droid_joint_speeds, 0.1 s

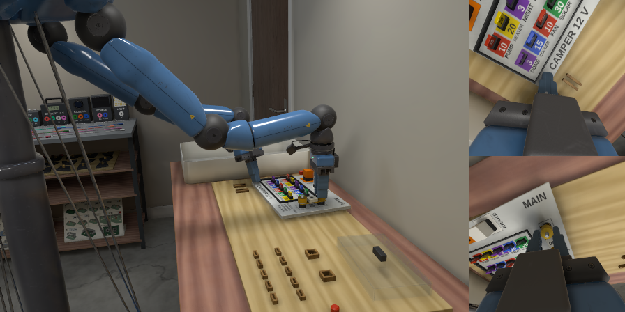R joints 28 36 63 0 -99 11, 572 -477 68, 0 0 -100, -62 -78 0, 26. L joints -34 46 36 20 -72 -66, 564 -205 44, -3 -38 -93, -99 10 -1, 0. Torso joints 738. Base. Camera -293 -1116 497, 62 74 -28, 76 -65 -4

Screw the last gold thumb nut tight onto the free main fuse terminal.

[-0.01, 0.00, 0.00, -0.01, 0.01, 0.93, 1.00, 0.00, -0.01, 0.03, 0.00, -0.01, 0.00, 1.00, 0.000, 0.000, 0.000, 0.00]
